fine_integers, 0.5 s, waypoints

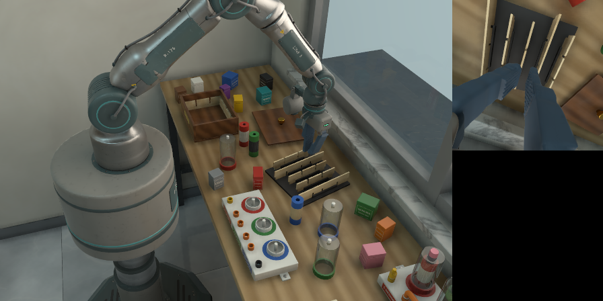R 600 85 119, -1 -1 -100, -43 90 0, 12. Base. Camera 249 -1014 1000, 6 78 -62, 100 -9 -1
59952,8501,11907,6864,-30511,88,1200,0,0,0

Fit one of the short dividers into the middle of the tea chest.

60039,8634,9133,6955,-30578,94,1201,17,-17,0
